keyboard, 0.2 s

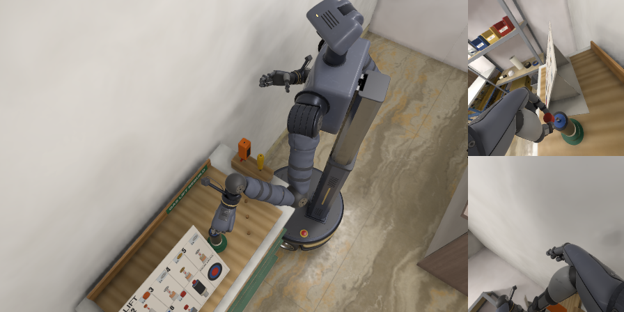R 150 1194 1058, -34 -28 -90, -91 -15 39, 96, tips 15 -12 123, 21 106 124, 4 106 125, -13 107 122, -28 104 102. L -94 1284 450, -14 99 5, 31 0 95, 6, tips 15 -33 124, 16 -64 125, 7 -45 63, -10 -43 56, -22 -42 51. Camera 1500, -2 86 51, 100 2 0

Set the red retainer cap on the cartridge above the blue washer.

L> d10 f5 s6 x6
